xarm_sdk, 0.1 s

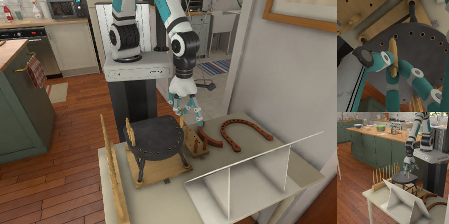R 431 205 257, 0 0 -100, 22 -97 0, 5, tips 0 -10 145, 90 -29 145, 7 9 146, -6 8 146, -96 -32 142. Base. Camera 996 66 662, -81 12 -58, 15 99 0
arm.set_servo_cartesian([430.6, 205.0, 256.7, 179.9, -0.2, 13.0])
arm.set_gripper_position(28)
arm.move_thumb(0.0, -10.4, 145.3)
arm.move_index(90.1, -29.3, 145.0)
arm.move_middle(6.8, 9.0, 145.7)
arm.move_ring(-6.2, 8.0, 145.9)
arm.move_little(-96.4, -31.8, 142.3)
base.move(0.0, 0.0, 0.0)

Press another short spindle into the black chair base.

arm.set_servo_cartesian([434.4, 199.7, 252.2, 179.5, -0.1, 13.0])
arm.set_gripper_position(64)
arm.move_thumb(0.0, 15.1, 125.4)
arm.move_index(89.9, -29.4, 145.1)
arm.move_middle(-8.0, -10.7, 128.4)
arm.move_ring(7.9, -10.6, 128.8)
arm.move_little(-99.5, -32.9, 140.0)
